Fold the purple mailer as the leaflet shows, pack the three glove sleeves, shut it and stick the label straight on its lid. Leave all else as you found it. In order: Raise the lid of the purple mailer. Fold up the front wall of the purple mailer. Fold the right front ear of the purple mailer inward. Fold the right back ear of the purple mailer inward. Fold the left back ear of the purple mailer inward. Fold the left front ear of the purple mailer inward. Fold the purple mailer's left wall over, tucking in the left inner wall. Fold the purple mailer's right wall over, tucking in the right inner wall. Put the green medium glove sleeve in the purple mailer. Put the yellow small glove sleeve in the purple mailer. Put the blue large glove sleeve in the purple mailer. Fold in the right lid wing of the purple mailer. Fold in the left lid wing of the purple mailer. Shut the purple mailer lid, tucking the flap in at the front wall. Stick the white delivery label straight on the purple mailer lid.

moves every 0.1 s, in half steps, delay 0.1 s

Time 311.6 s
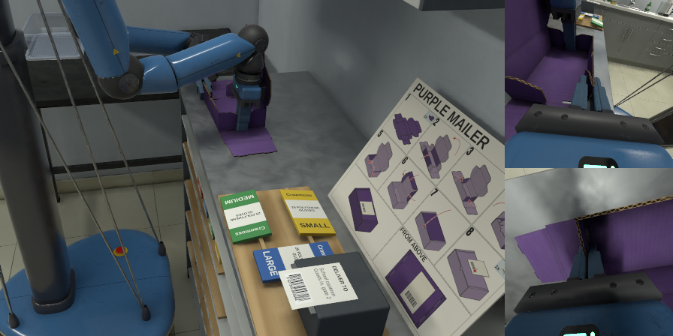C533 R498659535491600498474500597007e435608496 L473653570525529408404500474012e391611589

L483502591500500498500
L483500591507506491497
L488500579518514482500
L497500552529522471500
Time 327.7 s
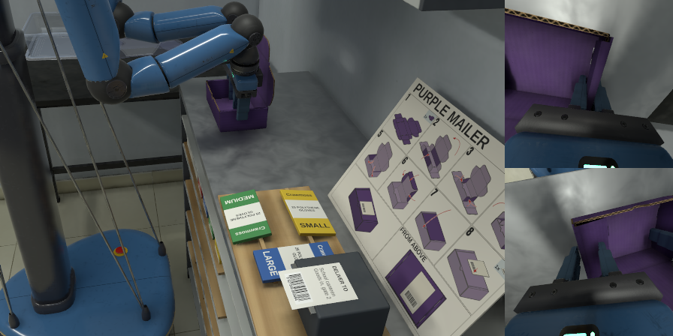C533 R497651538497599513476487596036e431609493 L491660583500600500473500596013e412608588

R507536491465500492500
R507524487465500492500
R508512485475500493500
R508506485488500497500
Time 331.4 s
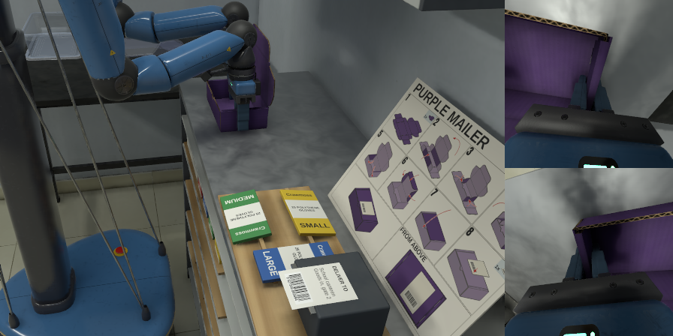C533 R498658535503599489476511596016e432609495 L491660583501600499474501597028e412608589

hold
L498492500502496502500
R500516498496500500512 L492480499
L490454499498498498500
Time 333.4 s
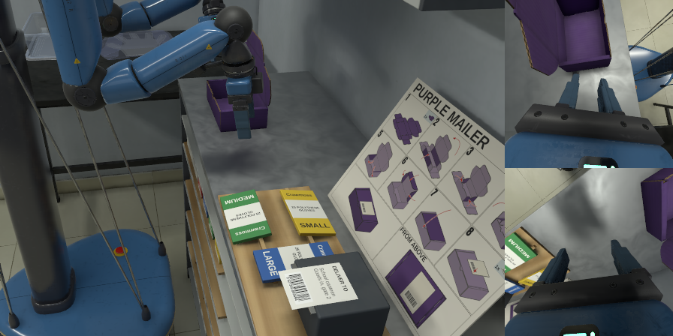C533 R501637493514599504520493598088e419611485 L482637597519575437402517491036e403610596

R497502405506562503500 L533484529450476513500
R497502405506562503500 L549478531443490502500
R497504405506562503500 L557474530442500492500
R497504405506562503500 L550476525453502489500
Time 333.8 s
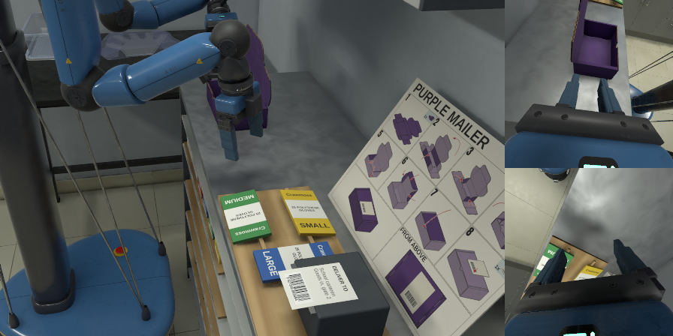C533 R500638475514599504556489582088e419611485 L489634603524552418404502473036e411608604

R497502405508560503500 L536482518467500491500
R497502405508560501500 L519490510482500494500
R497502407506558501500 L506496503494500497500
R496502423504548502500
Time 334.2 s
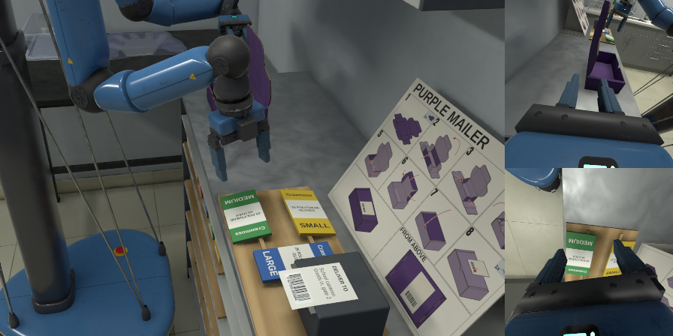C533 R500639452514599503589486543088e425610481 L497630607525526407403501474036e421603613

R497502445504534502500
R499500470502520500500
hold
hold
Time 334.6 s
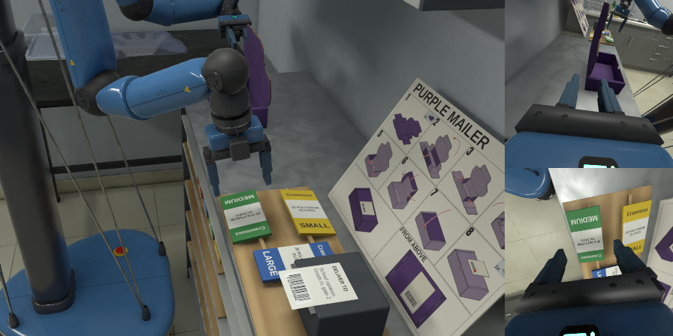C533 R499639442514599503597486522088e428610479 L497630607525526407403501474036e420603612

hold
hold
hold
hold
R498500500 L496498498
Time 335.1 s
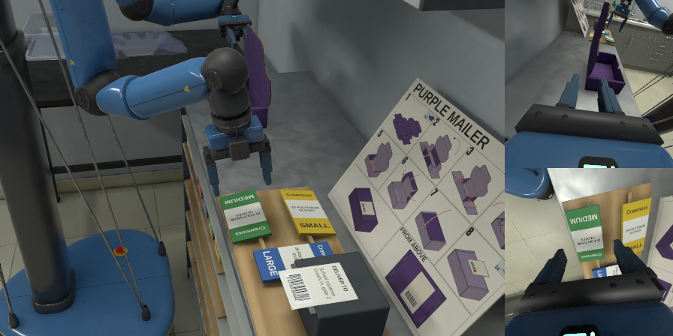C533 R499639442514599503597486522088e428610479 L497630607525526407403501474036e420603612

R496500500 L494498497
hold
hold
hold
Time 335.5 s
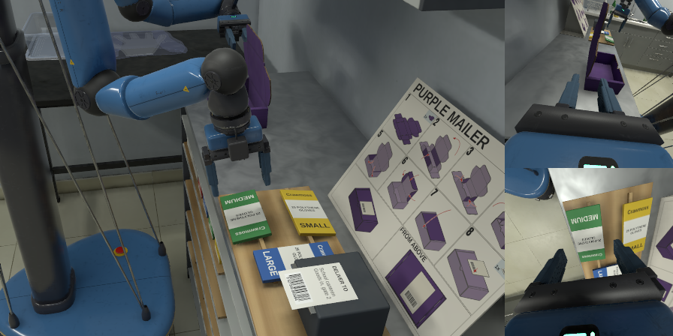C533 R499639442514599503597486522088e427610479 L496630607525526407403501474036e420603612

R502516498
R504534498500500502500
R506546499
R508548499
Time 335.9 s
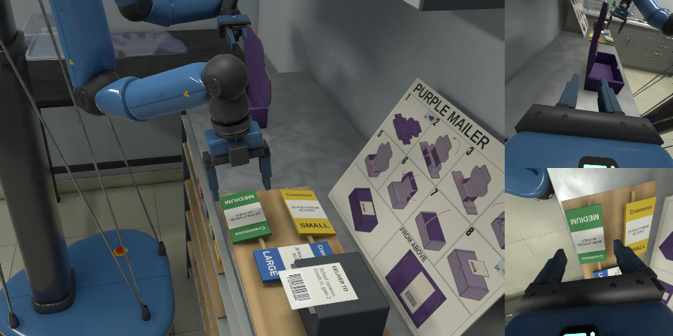C533 R500644442513599503597487522088e427610480 L496630607525526407403501474036e420603612

R506544499
R504536500500500500500
R504532500
R502528500
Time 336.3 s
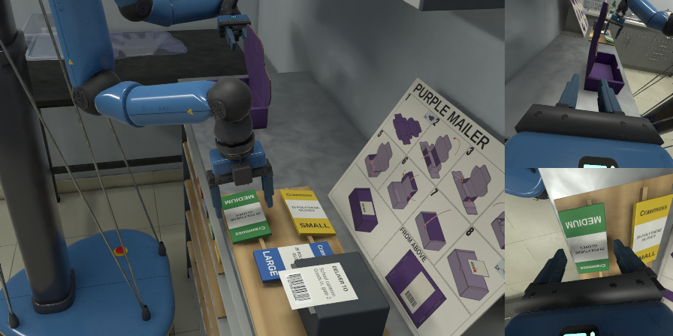C533 R501652441513599503597487522088e426610480 L496630607525526407403501474036e420603612

R500516500
hold
R500500500
R500500500500500500496
hold
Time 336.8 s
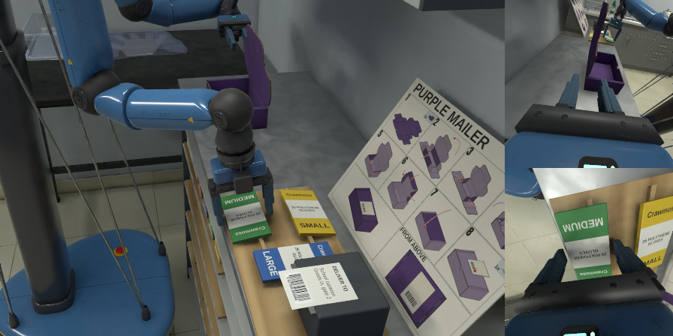C533 R501656441513599503597487522088e426610480 L496630607525526407403501474036e420603612

hold
R500500500500500500496
R500500500500500500496
R500500500500500500496
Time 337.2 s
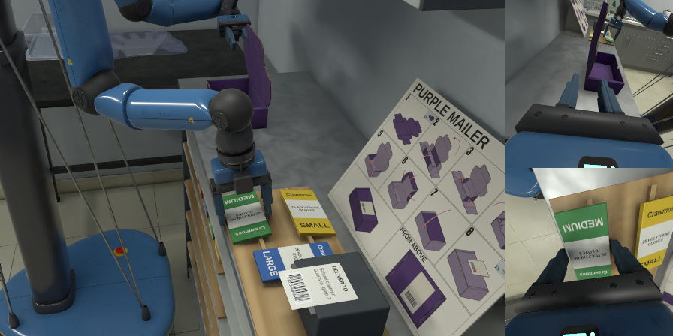C533 R501656441513599503597487522080e426610480 L496630607525526407403501474036e420603612

R500498500500500500496
R500498500500500500496
R500500500500500500496
R500500500500500500496
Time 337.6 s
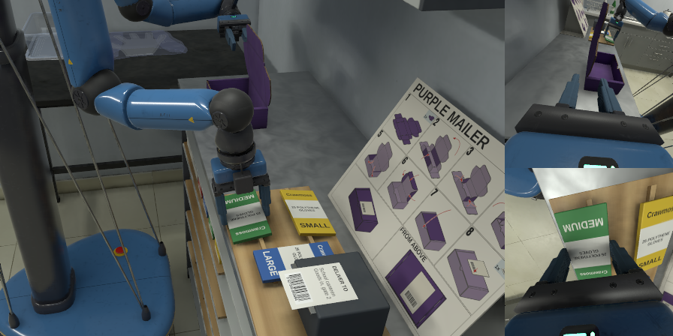C533 R501656442513599503597487522073e426610480 L496630607525526407403501474036e420603612

hold
R498500500500500500496
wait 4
R500500500500500500506
hold
R500492500
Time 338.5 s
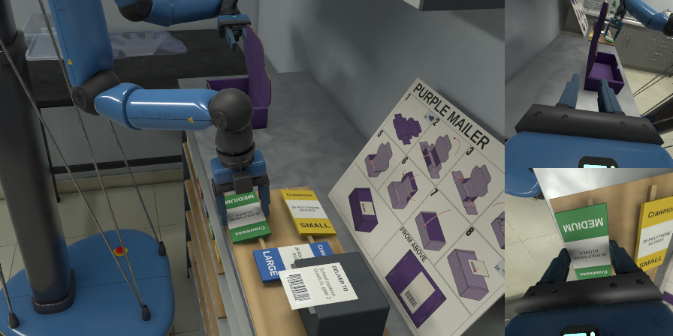C533 R501656441513599503597487522073e426610480 L496630607525526407403501474036e420603612

R500472500
R500450502
R502428504
R500422518500500498500
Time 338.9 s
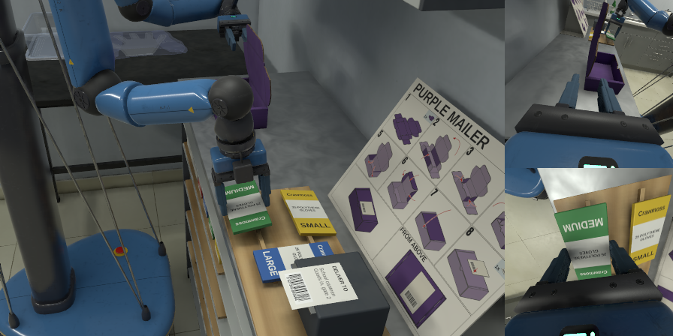C533 R501646442513599502597487522073e427610479 L496630607525526407403501474036e420603612

R497432546497500494500
R497452574497500492500
R497474594
R496492604
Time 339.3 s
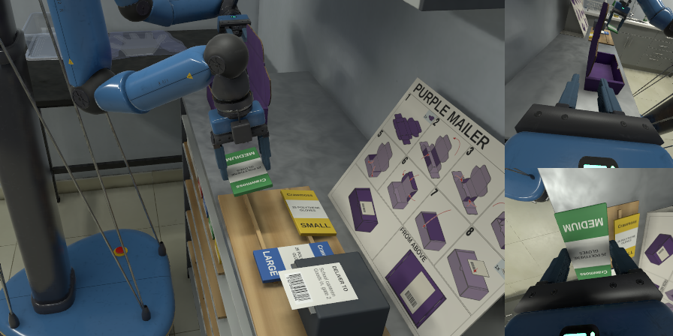C533 R501635454517598500596483522073e425610482 L496630606525526407403501474036e420603612

R495500608502498500500
R495502610504498500500
R495502608
R495502608504498502500
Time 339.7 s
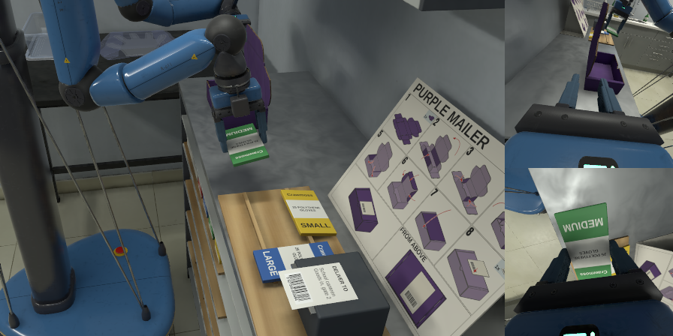C533 R500635480517599501596483523073e417611485 L496630607525526407403501474036e420603612

R497502610
R497502610504498500500
R497502610504498500500
R495502608
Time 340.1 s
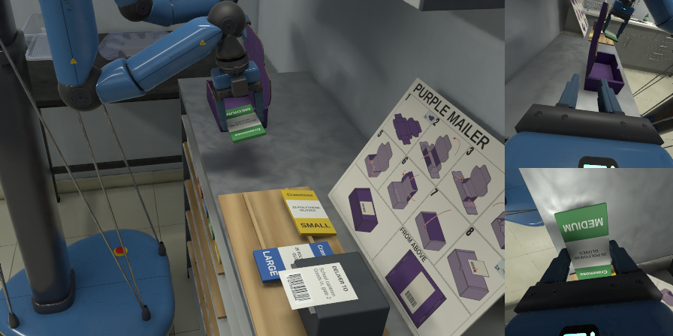C533 R499635504516599503596484524073e418611485 L496630607525526407403501474036e420603612

R492504606504498502500
R490506602
R488508599502500504500
R486508599502500504500
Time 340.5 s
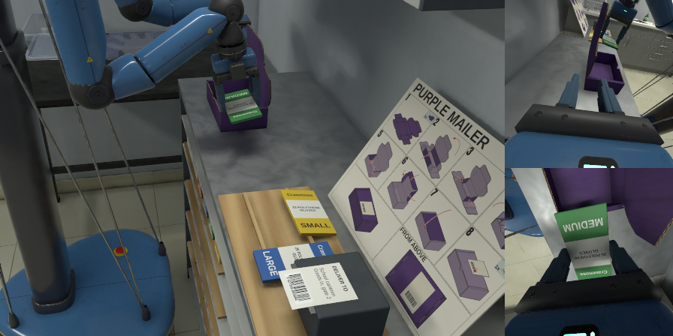C533 R496637526514599503596485524073e424610489 L496630607525526407403501474036e420603612

R484508597502500504500
R484510597500500504500
R484510597498500504500
R485508589500500504500
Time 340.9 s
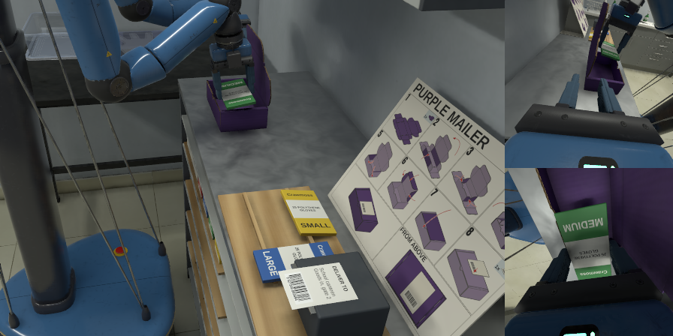C533 R493638545512599502596488524073e429610494 L496630607525526407403501474036e420603612

R489506571
R493504548
R496502522
hold
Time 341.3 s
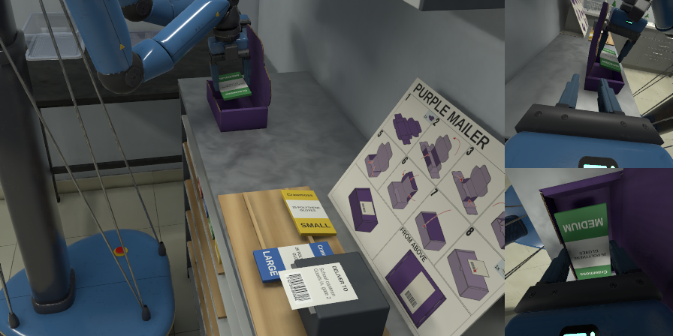C533 R491640558511599502596489524073e433608502 L496630607525526407403501474036e420603612

hold
hold
R510512501
R518530504
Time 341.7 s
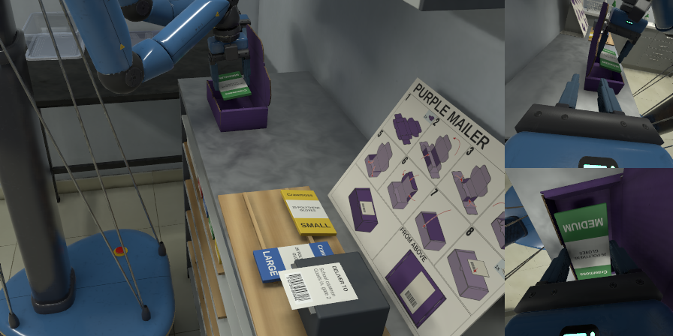C533 R492641558510599503597489524073e433608502 L496630607525526407403501474036e420603612

R514548503
R506560501
R502562498
R500552498
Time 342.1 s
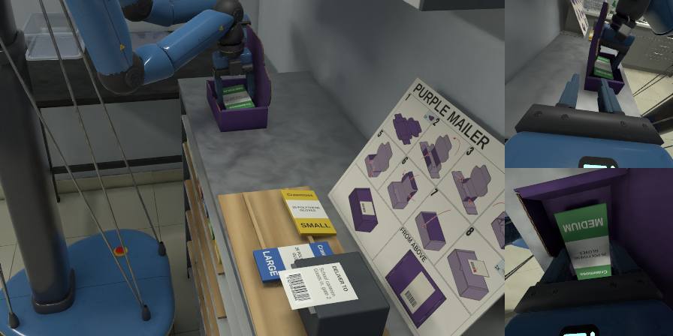C533 R494653558510599502597490524073e433608501 L496630607525526407403501474036e420603612

R498538500500500500500
R498528500500500500510
R500514500
hold
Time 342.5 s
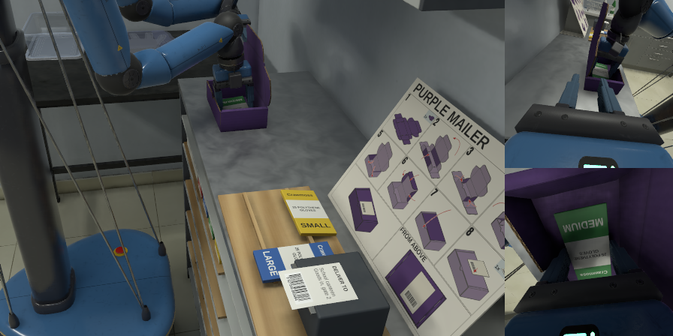C533 R494658558510599502597490524073e433608500 L496630606525526407403502474036e420603612

hold
hold
hold
hold
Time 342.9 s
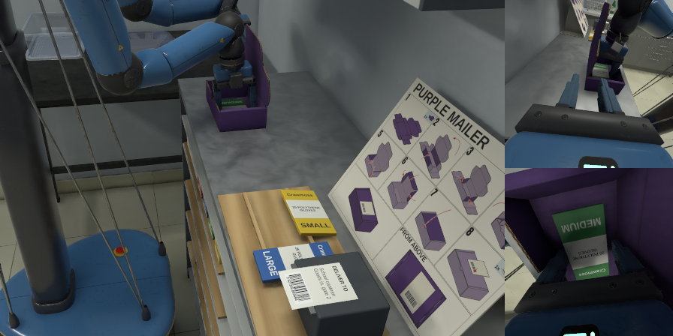C533 R494659559509600502597490524082e433608500 L496630607525526407403501474036e420603612

hold
R498486500
R498462500
R498434500
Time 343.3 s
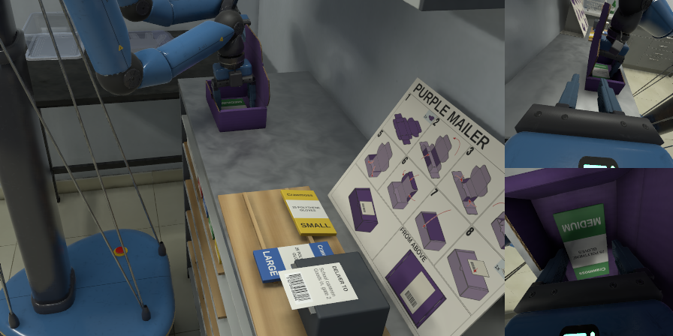C533 R494655559510599502597490524083e433608501 L496630607525526407403501474036e420604612

R497418494
R485418470502500496500
R477430444505500492500
R488456414505500492500
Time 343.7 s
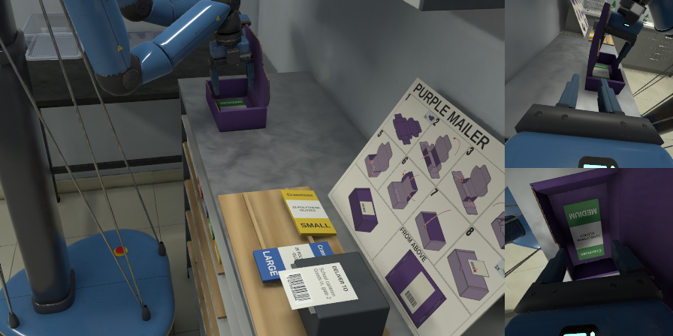C533 R491638552513599505596486524083e430609497 L496630607525526407403501474036e420603612

R506482396
R519496389
R523500390498500498505
R525502392496500498500
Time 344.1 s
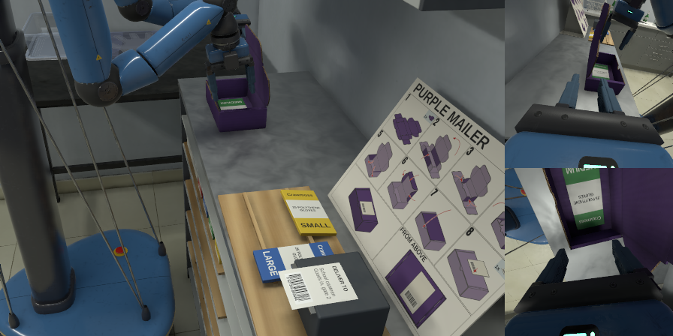C533 R493635532515599506596484524083e425610490 L496630606525526407403502474036e420603612

R529502394
R536502395496500500500
R542504396496502502500
R548504398494502501500
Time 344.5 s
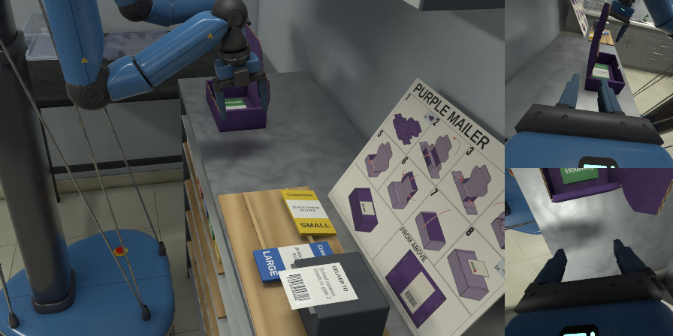C533 R502636507515599504596484524088e422610486 L496630607525526407403502474036e420603612

R552504401
R554504401494500501500
R552504401491500505500
R552504401491502507500
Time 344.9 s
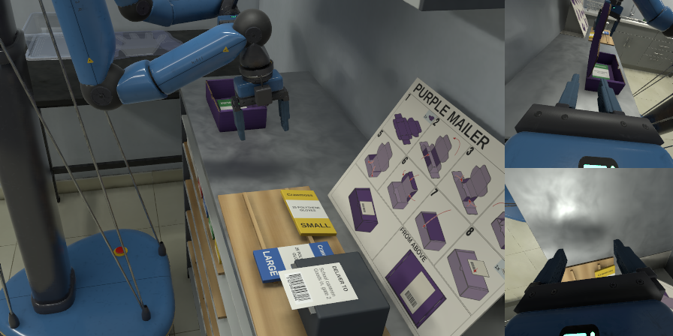C533 R513637486513599500596487524088e432610485 L496630607525526407403501474036e420603612

R552504401491502507500
R552504399493500509500
R552504401493500511500
R552504403493500511500
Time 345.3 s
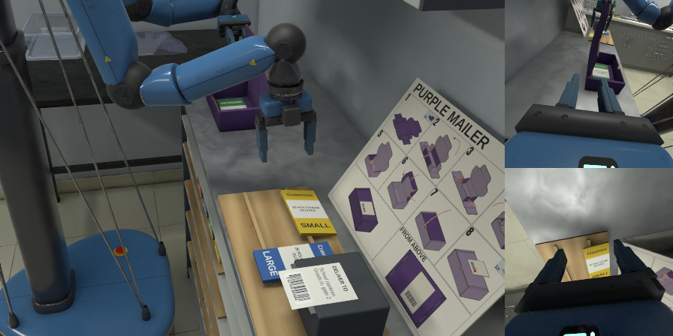C533 R525638464506600496597496524088e447606480 L496630607525526407403501474036e420603612

R549502406495500514500
R540500424497502514500
R527500446499502514500
R513500471
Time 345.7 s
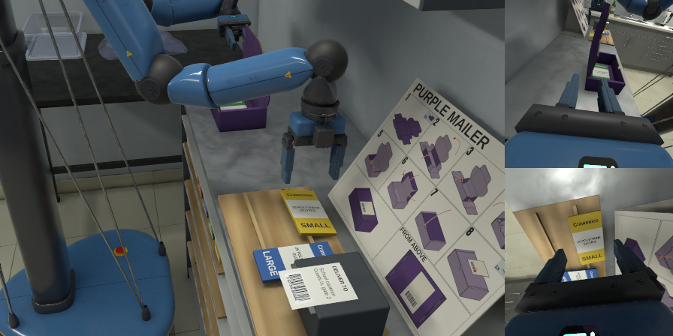C533 R533639448495600494597507524088e461598473 L497630606525526407403501474036e420603612

hold
hold
hold
R500516498502500504500
